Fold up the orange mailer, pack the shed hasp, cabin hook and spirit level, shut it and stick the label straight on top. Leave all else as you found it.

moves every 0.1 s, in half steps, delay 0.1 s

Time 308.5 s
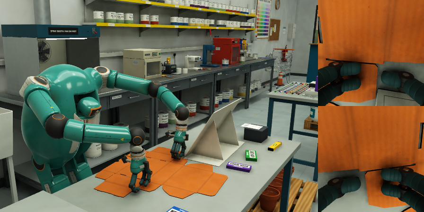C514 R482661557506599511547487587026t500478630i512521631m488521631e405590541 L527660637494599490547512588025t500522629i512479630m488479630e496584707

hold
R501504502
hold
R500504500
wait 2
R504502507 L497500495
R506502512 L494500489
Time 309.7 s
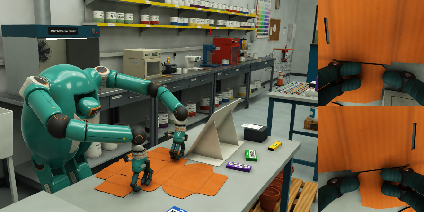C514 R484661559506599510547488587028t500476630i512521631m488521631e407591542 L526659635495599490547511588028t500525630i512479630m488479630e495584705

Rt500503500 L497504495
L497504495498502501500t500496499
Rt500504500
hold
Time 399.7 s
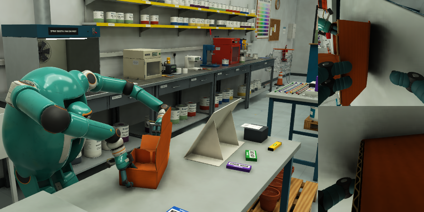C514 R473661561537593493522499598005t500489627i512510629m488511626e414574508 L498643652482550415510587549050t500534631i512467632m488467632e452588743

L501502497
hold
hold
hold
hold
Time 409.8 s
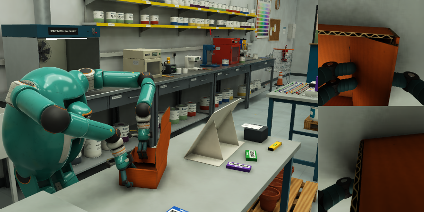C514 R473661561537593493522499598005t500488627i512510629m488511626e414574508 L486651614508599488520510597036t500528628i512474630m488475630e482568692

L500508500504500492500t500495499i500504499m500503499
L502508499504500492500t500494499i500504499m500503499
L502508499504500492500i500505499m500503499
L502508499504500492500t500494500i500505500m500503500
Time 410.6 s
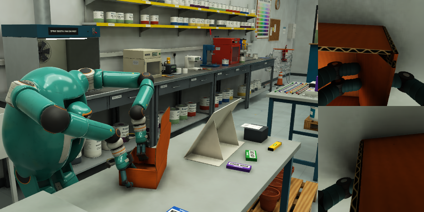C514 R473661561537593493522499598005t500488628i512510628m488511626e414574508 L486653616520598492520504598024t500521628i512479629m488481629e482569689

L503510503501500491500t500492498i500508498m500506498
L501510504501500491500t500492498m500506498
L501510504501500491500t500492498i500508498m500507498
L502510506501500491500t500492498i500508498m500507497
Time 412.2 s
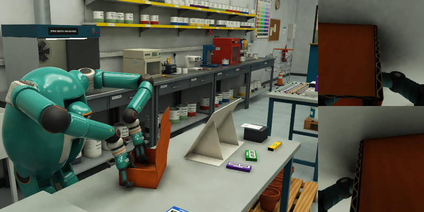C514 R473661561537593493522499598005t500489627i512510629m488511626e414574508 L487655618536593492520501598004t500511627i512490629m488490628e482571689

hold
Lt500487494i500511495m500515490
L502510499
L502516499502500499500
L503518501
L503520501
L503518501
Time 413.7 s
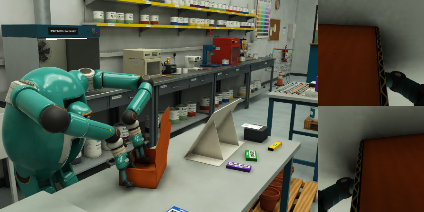C514 R473661561537593493522499598005t500489627i512510629m488511626e414574508 L487657618538592492520500598004t500512628i512490629m488490627e482573689

hold
hold
hold
hold
hold
hold
L501520502
hold
hold
hold
hold
hold
hold
hold
hold
hold
hold
L501522502
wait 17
R500512500t500512492i500487494
R500506500t500505497i500494498m500499499
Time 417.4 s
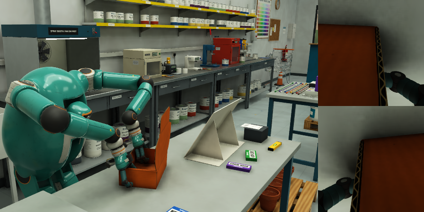C514 R473661561537593493522499598005t500489627i512510629m488511626e414574508 L487657618538592492520500598004t500511628i512490629m488490627e482573689

R502506499498500501500t500499500i500499500m500501500
Rt500498500i500502500m500502500
Rt500497500i500503500m500503500
Rt500496500i500504500m500504500
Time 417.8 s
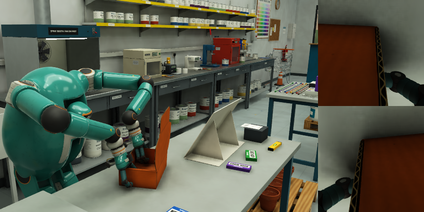C514 R473660561537593492522500598007t500487628i512510629m488512626e415574508 L487657618538592492520500598004t500511628i512490629m488490627e482573689

Rt500492501i500510501m500507502
Ri500511502m500506503
Rt500495501i500511502m500504503
Rt500498501i500509503m500502502 L499522503
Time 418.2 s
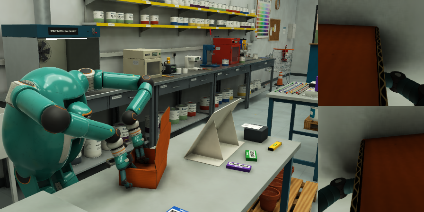C514 R473661561537593492522500598020t500480628i512517628m488518628e415574508 L487657618538592492520500598004t500511628i512490629m488490627e482573689

R501494502501500502500t500499501i500508504
R503470501501500504500m500501501
R509448501506500511500i500501502
R515438499510498522500i500496499
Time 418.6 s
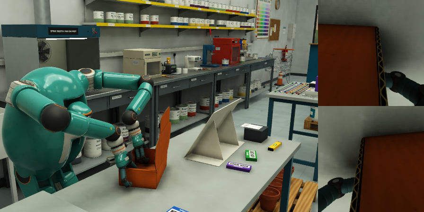C514 R473657561536593492522500598028t500478629i512526632m488520630e415572508 L487657618538592492520500598004t500511628i512490629m488490627e482573689

R519436500513498529500
R522434501515498531500i500496499
R523438511515498531500
R530444532514498529500
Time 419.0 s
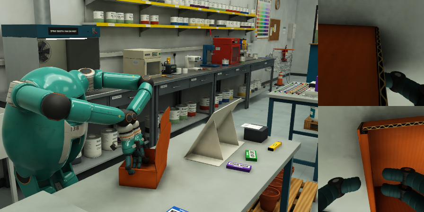C514 R476643561517598500521496598026t500478629i512522631m488521630e416563509 L487657618538592492520500598004t500511628i512490629m488490627e482573689

R536458555512498521500
R539482573508500510500e553498560
R541498585e554502568
R542502589503500501500e551508571
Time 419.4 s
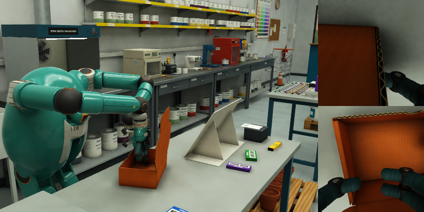C514 R483634572502600509521491597026t500478629i512521631m488521630e425561519 L487657618538592492520500598004t500511628i512490629m488490627e482573689

R542504589e545510573
R542504589502500499500e542512576
R538508582e533512575
R529516575502500499500
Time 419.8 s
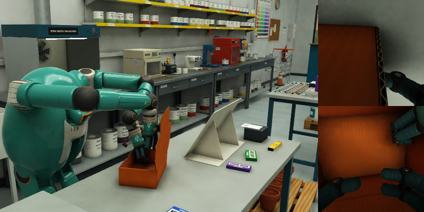C514 R492634592501599510521490597026t500478629i512521631m488521630e436563536 L487657618538592492520500598004t500511628i512490629m488490628e482573689

R523520566
R518528557
R513524542
R507514521
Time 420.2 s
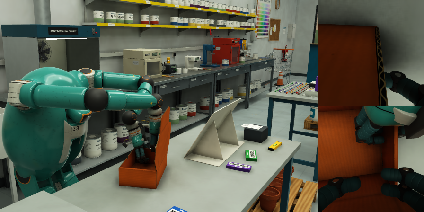C514 R497638607501599511521489597026t500478629i512521631m488521630e441567551 L487657618538592492520500598004t500511628i512490629m488490628e482573689

hold
hold
hold
hold
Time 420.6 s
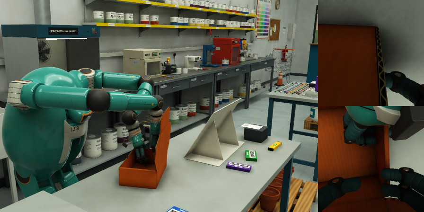C514 R497639610502599511521489597026t500478629i512521631m488521630e442568554 L487657618538592492520500598004t500511628i512490629m488490628e482573689

hold
R501504497
hold
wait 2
R502510499502502499500
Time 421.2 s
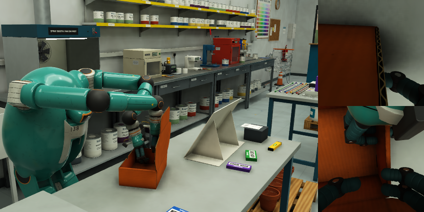C514 R497640610502599511521489597026t500478629i512521631m488521630e442568553 L487657618538592492520500598004t500511628i512490629m488490628e482573689

R502518499504502499500
R502518499
R502514499
R502510499
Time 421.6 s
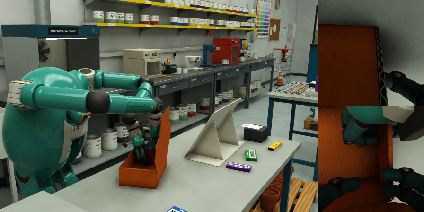C514 R497643610503599512522487597026t500478629i512521631m488521630e441570553 L487657618538592492520500598004t500511628i512490629m488490628e482573689

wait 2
R502506499
R502512499
R502518499
R502522499i500501501
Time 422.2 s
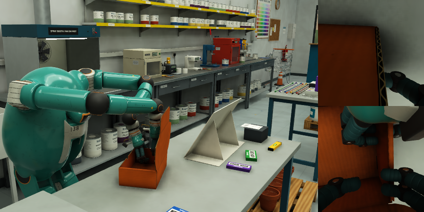C514 R497643610503599513522487597025t500478629i512520630m488520630e441570553 L487657618538592492520500598004t500511627i512490629m488490628e482573689

R501528497i500502502
R501532497m500502502
R501532496i500504504m500503503
Ri500504505m500503504
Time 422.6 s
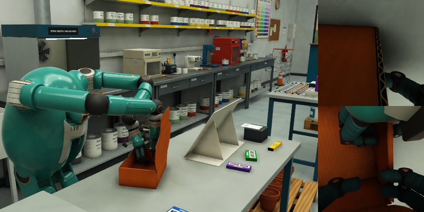C514 R498644610504599514521485597024t500478630i512519627m488519628e441571552 L487657618538592492520500598004t500511627i512490629m488490628e482573689

Ri500505506m500504505 L501520502
hold
Ri500505507m500504505
Ri500506507m500504505
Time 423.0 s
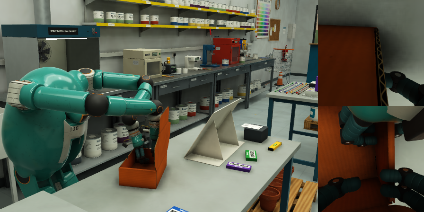C514 R498644610504599515521484596024t500478630i512519628m488520629e441572552 L487657618538592492520500598004t500511627i512490630m488489628e482573689

R501512496i500506507m500505505 L501516502t500492496i500507497m500507498
R498486494m500505505 L503508503t500500501i500501500m500501500
R488468477492500503500 L503504503t500502500i500499500m500499500
R472458446492500501500m500500499 Lt500503500i500497500m500497500
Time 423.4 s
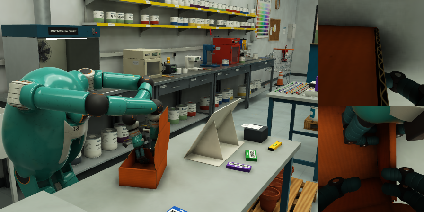C514 R497643609503599514522486597028t500478629i512523633m488523633e441571551 L487657618537593492520500598005t500511627i512490630m488490628e482573689

R459466419490500501500i500498497m500498497e474460426 Lt500504500i500496500m500496500
R453478410491500503500i500496496m500497497e467466425 Lt500508502i500491500m500492501
R455484410493500505500e463474426 Lm500492501
R455484408493500505500 Li500494501m500494502
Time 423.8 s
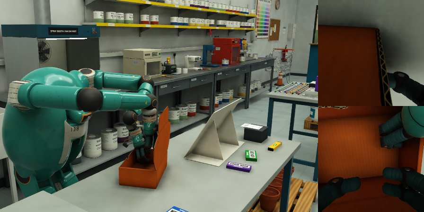C514 R489635594503600508522492597027t500478629i512523633m488522631e436563536 L488657619537593493520500598014t500516628i512485630m488485629e482573689

R453486409491500505500i500499499 L498490501
R455484410491500503500 L500464500
R455486410492500503500e449476440 L500442500t500501500
R453486409492500503500 L501424502501500502500
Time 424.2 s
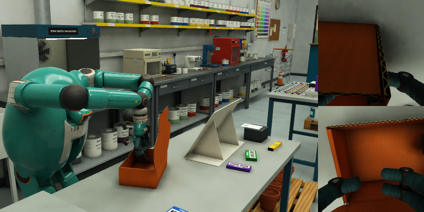C514 R478630571501600501522499598026t500478630i512521631m488521631e423556517 L488652619537593492521500598025t500521629i512479631m488479631e482568690

R465488430493500505500 L503420501503500509500
R484496467497500503500 L505426502505500521500
L508440504506500530500
R501504502 L508454506508500533500
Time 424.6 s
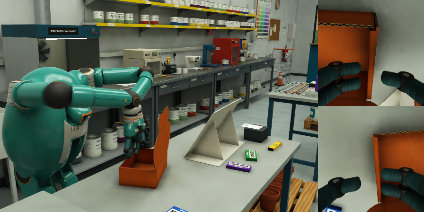C514 R472627558499600498522502598026t500478630i512521631m488521631e417554511 L488636619530595494521500598026t500522629i512479631m488479631e482559693

L508466504508502535500e499480496
L507472502508502535500
L504480501507500527500
L500490500503500514500
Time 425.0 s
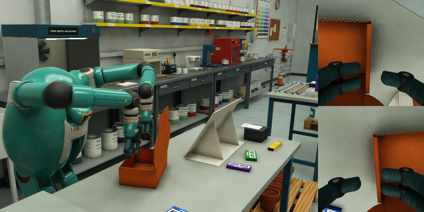C514 R472628559499600497522503598026t500478630i512521631m488521631e417554511 L489627620505600499522500598026t500522629i512479631m488479631e481554693

hold
hold
hold
hold
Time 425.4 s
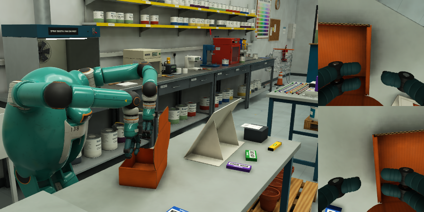C514 R472628559499600497522503598026t500478630i512521631m488521631e417554511 L489626620499600500522500598026t500522629i512479631m488479631e481554693

hold
L499504503
R498502501
hold
R500502500
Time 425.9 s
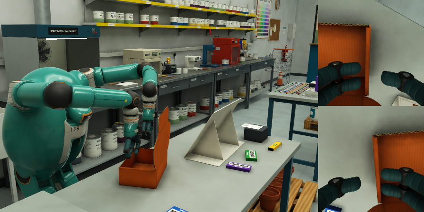C514 R472628559499600497522503598026t500478630i512521631m488521631e417554511 L489626620499600500522500598026t500522629i512479631m488479631e481555693

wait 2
Lt500506507i500494506m500494506
Lt500521515i500478515m500478515
Lt500541517i500459516m500459516
Lt500544509i500455509m500455509
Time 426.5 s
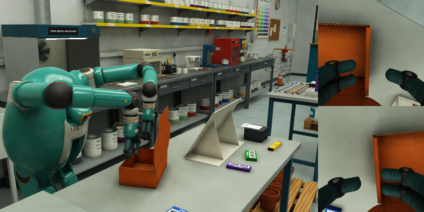C514 R472628559499600497522503598026t500478630i512521631m488521631e417555511 L489626620499600500522500598068t500543644i512458646m488458645e481555693

hold
Lt500516498i500485498m500485498
hold
hold
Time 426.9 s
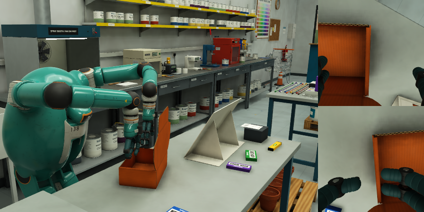C514 R472628559499600497522503598026t500478630i512521631m488521631e417555511 L489626620499600500522500598126t500574646i512427647m488427647e481555693

R461500493 L483478523t500495500i500504500m500504500
R424500484 L464454549t500488500i500512500m500512500
R410500481 L457444560t500489500m500512500
R409502483e440484462 L457446560t500490499i500510499m500511499
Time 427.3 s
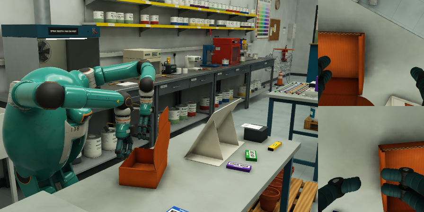C514 R462628556499600498522503598026t500478630i512521631m488521631e412554507 L484620627499600500522500598115t500567646i512435647m488435647e480551699

R411502483 L461448558t500493499i500510499m500511499
R420500484 L463446558t500494500i500511500m500511500
R450502490 L461446558t500495500i500512500m500512500
R484500497 L462450554t500494500i500511500m500506500
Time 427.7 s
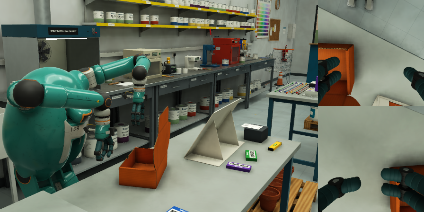C514 R444628553500600498522502598026t500478630i512521631m488521631e398551499 L475608640499600500522500598093t500558646i512447647m488448646e473545713

L478472533t500492500i500505500m500505500
L495492510t500491500i500504500m500504500
Lt500491500
Lt500496500i500508500m500507500
